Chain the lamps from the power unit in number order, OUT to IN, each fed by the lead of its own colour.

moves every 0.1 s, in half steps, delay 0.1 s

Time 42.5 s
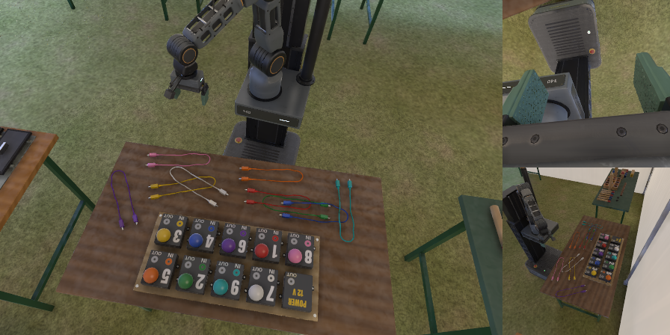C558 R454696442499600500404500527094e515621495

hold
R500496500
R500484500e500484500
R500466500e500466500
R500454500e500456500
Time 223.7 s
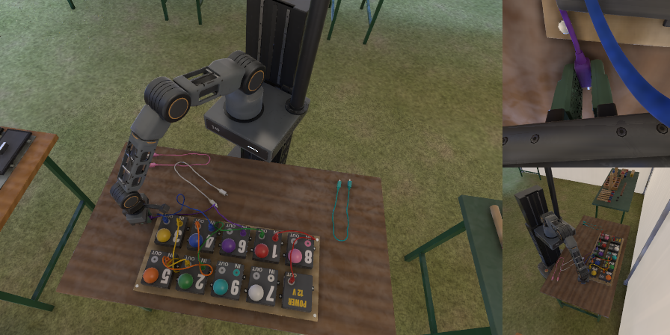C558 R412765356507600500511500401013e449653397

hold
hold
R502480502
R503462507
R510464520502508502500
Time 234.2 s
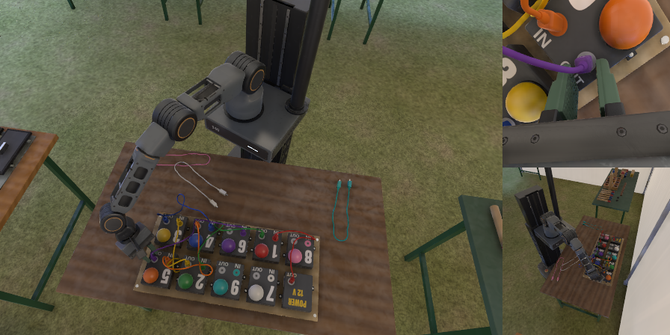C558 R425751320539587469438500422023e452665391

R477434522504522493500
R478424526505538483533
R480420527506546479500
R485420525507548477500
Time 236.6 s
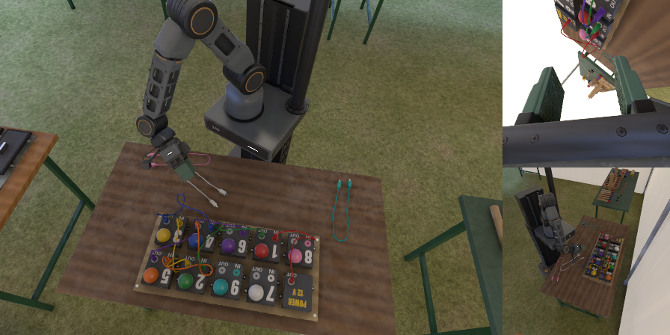C558 R461711371556560443502568573056e467608426

R521546518526530462500
R517550516526528462500
R514554513527528465500
R510556510527528465500
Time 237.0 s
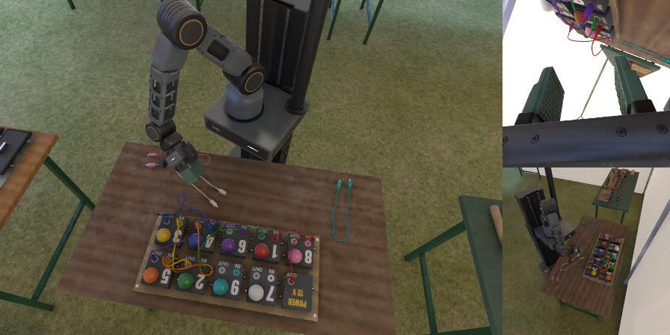C558 R464722374559555441535547581056e460615421

R508558510527530465500
R506558509527530465500
R506560509527530465500
R509560508527528467500
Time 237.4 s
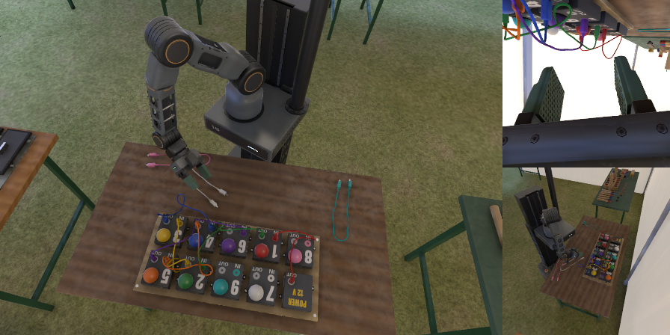C558 R466734376560551439562518576056e450626417

R508556510521518476500
R508550510513510484500
R505530507508504491500
R502510502
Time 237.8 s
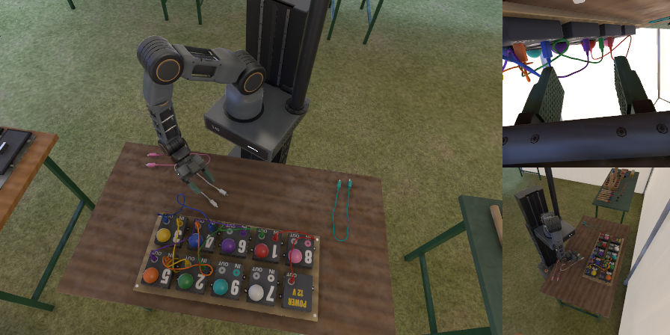C558 R468744378562550439570500571056e445635414

hold
hold
R508520491500500500471
R518542481
R523552476500498500500
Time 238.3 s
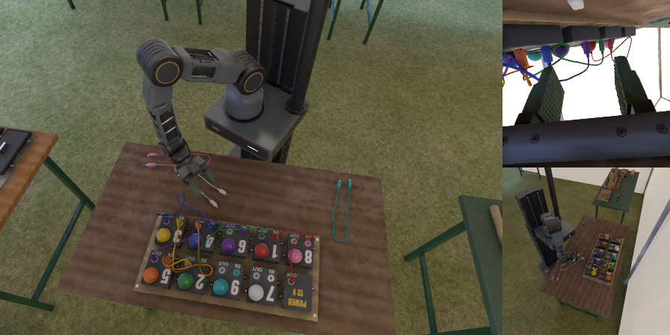C558 R469747377562550439570500571056e444639410

R521548478
R515546485
R510544492
R503532496
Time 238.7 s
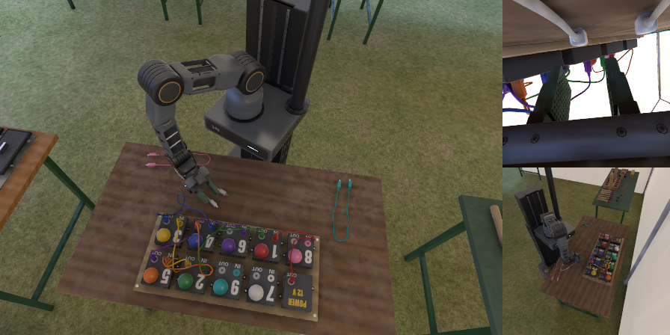C558 R473758373562550440570500572030e444649404

R500520500
R500510500
hold
hold
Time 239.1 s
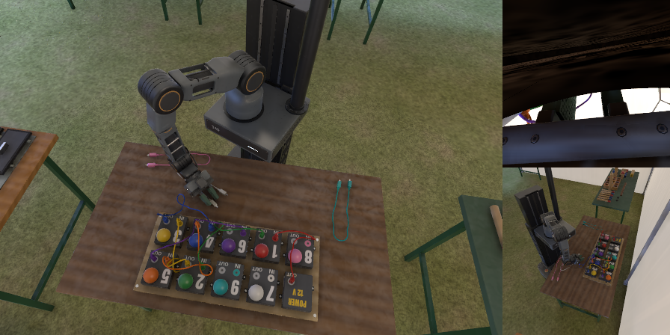C558 R473762373562550440570500572027e443652403

R500500500500500502473
hold
hold
hold
